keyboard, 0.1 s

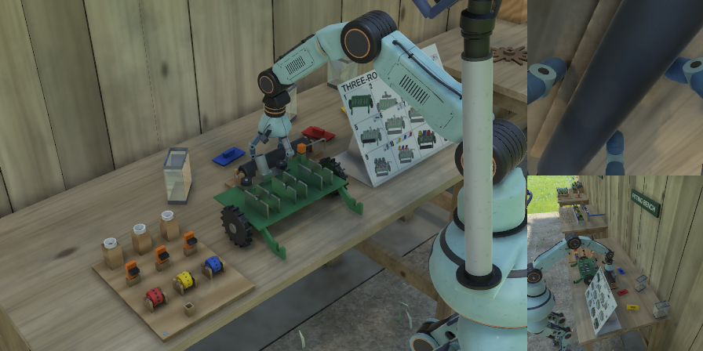R -6 1029 1674, -4 100 5, -64 -6 77, 90, tips 0 -53 147, 46 26 147, -46 26 147. Base. Camera 1054, -2 55 84, 100 4 0

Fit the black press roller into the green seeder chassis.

> x19 thumb 0 6 0 index -5 -3 0 middle 5 -3 0
